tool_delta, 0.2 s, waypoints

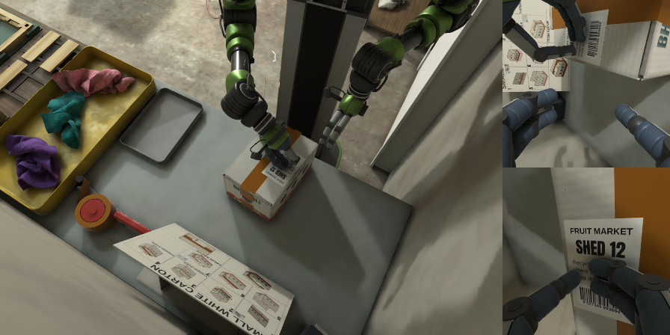R 93 893 441, 34 90 -26, -73 43 53, 8, tips 0 -14 145, 12 11 146, -12 11 146. L 211 848 489, -46 62 -64, 37 79 50, 59, tips 0 39 146, 12 -38 147, -12 -38 147. Base. Camera 1062, -1 90 44, 100 1 0

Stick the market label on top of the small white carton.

R514496494500500500506t500500500i500505503m500506503 L500500500500500500501t500500500i500500500m500500500 B500500500
